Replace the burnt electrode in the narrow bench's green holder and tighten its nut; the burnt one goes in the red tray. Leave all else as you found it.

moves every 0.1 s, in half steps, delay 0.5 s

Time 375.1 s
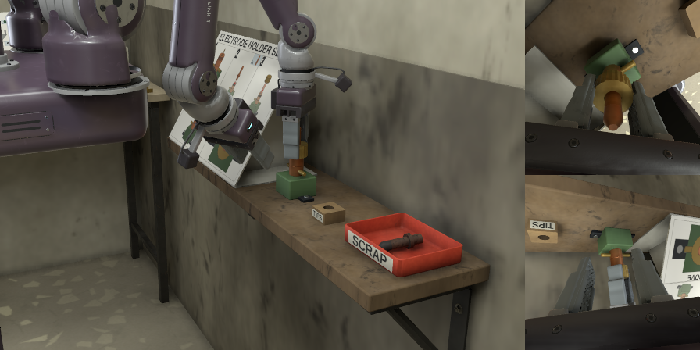C519 R498587519541571558418500558045e474476486 L515592545500600500464500407040e473479544

L497498498500608500500
L497498498500610500500
L495498497500610500500
L495498497500610500500
L495498497500608500500
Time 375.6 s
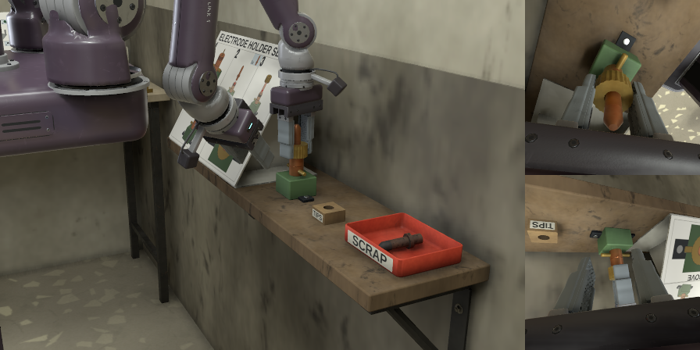C519 R498587519541571558418500558045e474476486 L516592545500600500414500449040e473479544

L493498496500610500500
L493498496500608500500
L492498497500608500500
L492498497500610500500
L492498497500610500500
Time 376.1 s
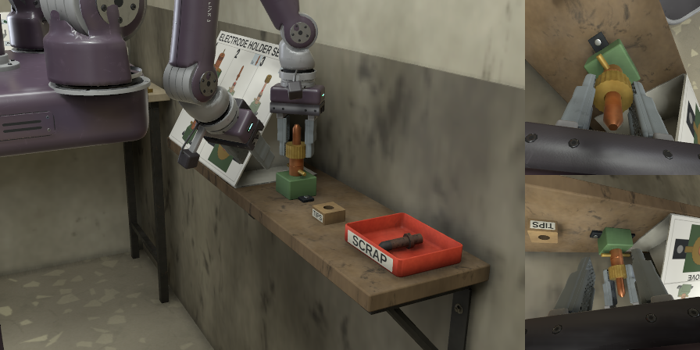C519 R498587519541571558418500558045e474476486 L516592545500600500413500549040e473479544

L491498499500608500500
L491498499502608501500
L491498499502610501500
L493498500502610501500
L492498502502584501500
